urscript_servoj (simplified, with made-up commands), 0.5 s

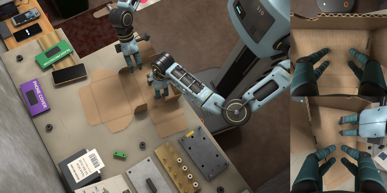R joints 91 28 -108 73 125 -60 -56, 535 -52 96, -9 49 -87, 5 87 49, 11, tips 19 -14 131, 19 13 131, -19 13 131, -19 -16 132. L joints 62 20 -79 87 64 -89 -26, 466 43 17, 0 0 -100, -1 100 0, 50, tips 19 33 131, 19 -33 131, -19 -33 131, -19 33 131. Torso joints 702. Base. Camera 745 471 1114, -18 -35 -92, -93 35 5
right: servoj([1.5938, 0.4919, -1.8813, 1.2775, 2.1780, -1.0410, -0.9787])
right: rq_move(229)
right: set_thumb([0.019, -0.014, 0.131])
right: set_index([0.019, 0.013, 0.131])
right: set_middle([-0.019, 0.013, 0.131])
right: set_ring([-0.019, -0.016, 0.132])
left: servoj([1.0902, 0.3546, -1.3725, 1.5118, 1.1224, -1.5608, -0.4492])
left: rq_move(142)
left: set_thumb([0.019, 0.033, 0.131])
left: set_index([0.019, -0.033, 0.131])
left: set_middle([-0.019, -0.033, 0.131])
left: set_ring([-0.019, 0.033, 0.131])
set_torso([0.702])
set_base([0.000, 0.000, 0.0000])

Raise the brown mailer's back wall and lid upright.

right: servoj([1.7340, 0.4579, -2.0089, 1.3467, 1.8941, -0.9535, -0.8098])
right: rq_move(204)
right: set_thumb([0.019, -0.019, 0.131])
right: set_index([0.019, 0.019, 0.131])
right: set_middle([-0.019, 0.019, 0.131])
right: set_ring([-0.019, -0.020, 0.131])
left: servoj([1.0744, 0.3520, -1.3858, 1.4941, 1.1067, -1.5375, -0.4532])
left: rq_move(138)
left: set_thumb([0.019, 0.035, 0.132])
left: set_index([0.019, -0.033, 0.133])
left: set_middle([-0.019, -0.037, 0.131])
left: set_ring([-0.019, 0.034, 0.131])
set_torso([0.701])
set_base([0.000, 0.000, -0.0003])
